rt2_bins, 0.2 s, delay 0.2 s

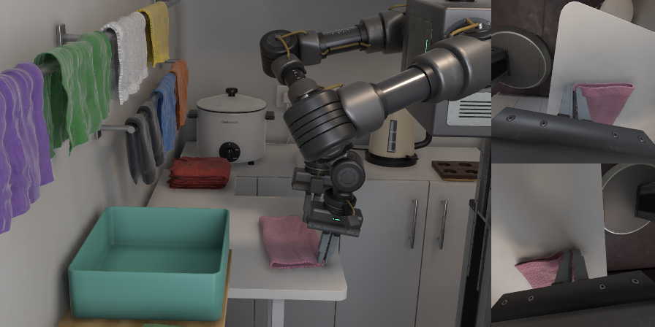R 361 -23 16, 12 7 -99, -99 0 -12, 6. L 345 208 16, 17 -7 -98, 98 0 17, 4. Base. Camera 497 1540 645, 2 -95 -30, -100 -2 1

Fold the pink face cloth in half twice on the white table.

0 128 128 128 128 128 128 255 128 128 128 128 128 128 240 128 128 128
